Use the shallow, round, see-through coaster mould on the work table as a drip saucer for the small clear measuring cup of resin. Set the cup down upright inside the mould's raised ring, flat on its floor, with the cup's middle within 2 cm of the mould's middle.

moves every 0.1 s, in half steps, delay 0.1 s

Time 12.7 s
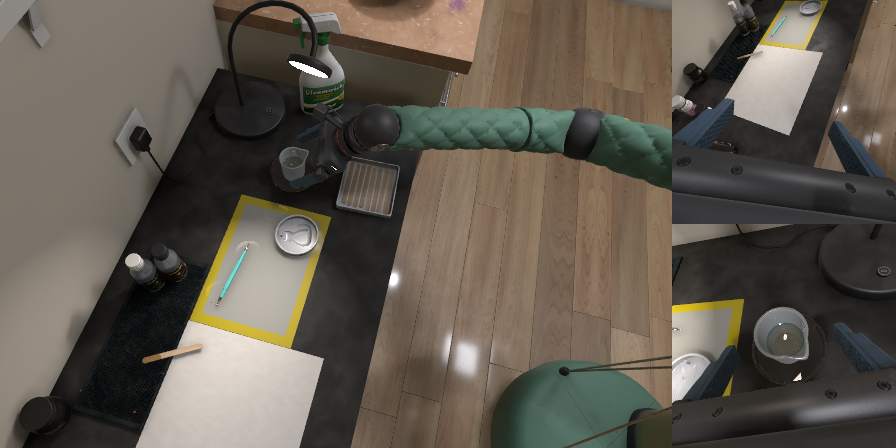C564 R488717389426566507509500600110e650709407 L493672199475561575592539499110e601688090

R579442495498500501500
R578450493
R563462495
R548472498
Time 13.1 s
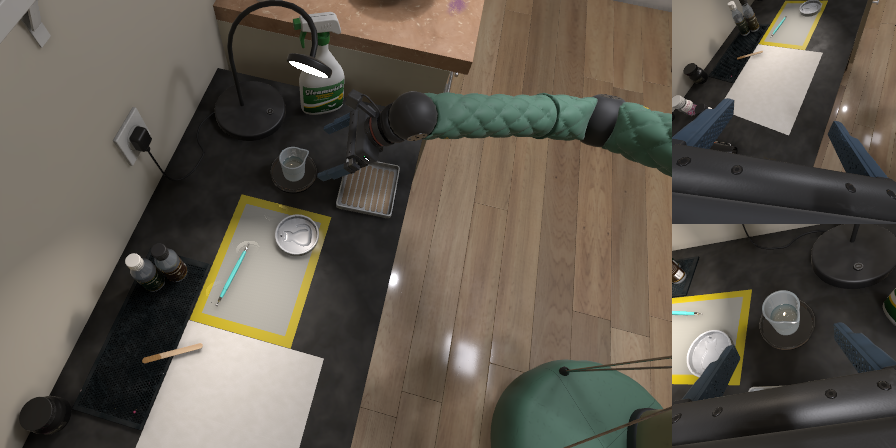C564 R503706387425566507509500600110e661707414 L493672199475561575592539499110e601688090

R528484499
hold
hold
hold
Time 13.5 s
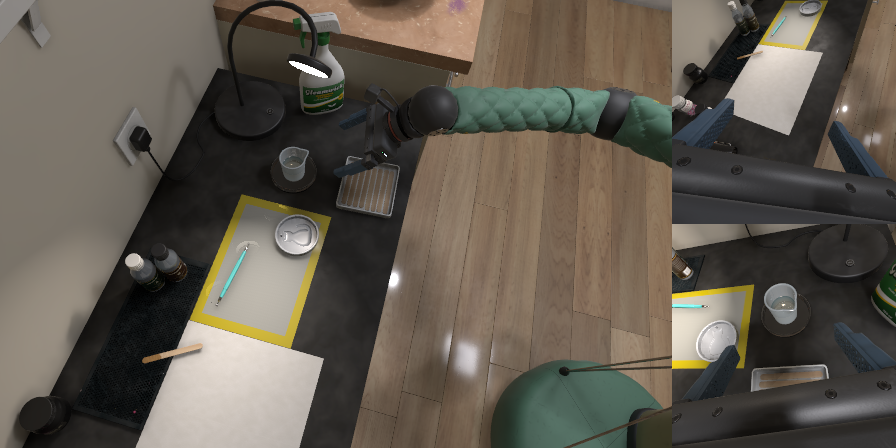C564 R509702387425566506509500600110e666705417 L493672199475561575592539499110e601688090

hold
hold
hold
hold
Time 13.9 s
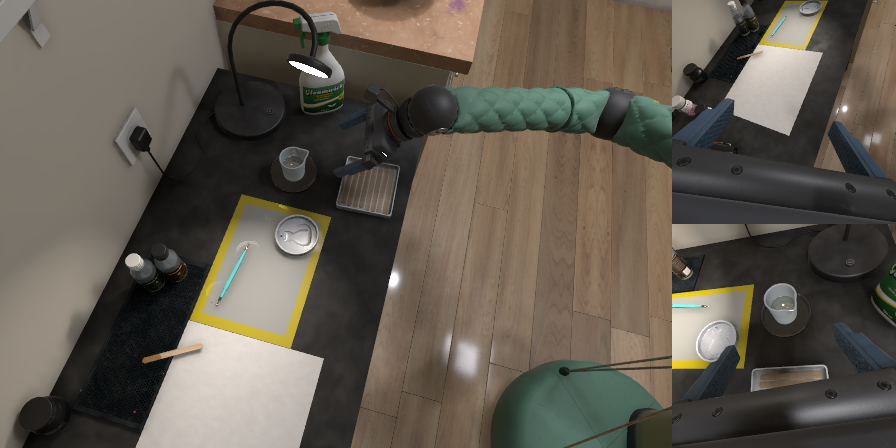C564 R509702387425566506509501600110e666705417 L493672199475561575592539499110e601688090

hold
hold
hold
R503498501
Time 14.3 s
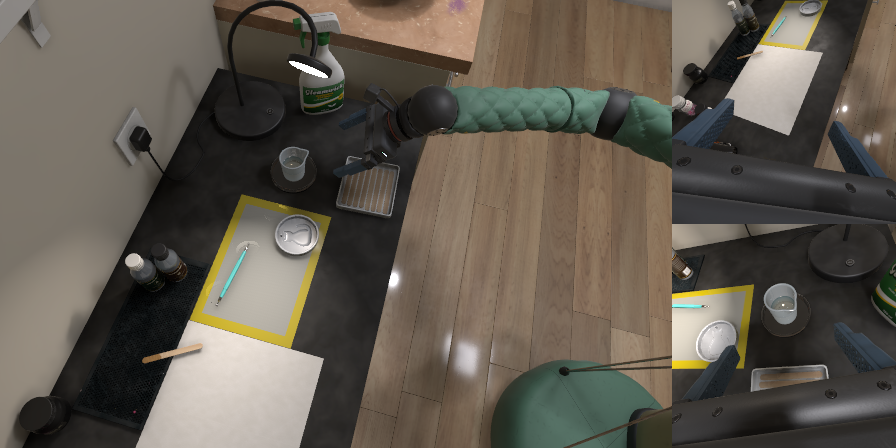C564 R509702387425566506509501600110e666705417 L493672199475561575592539499110e601688090

done
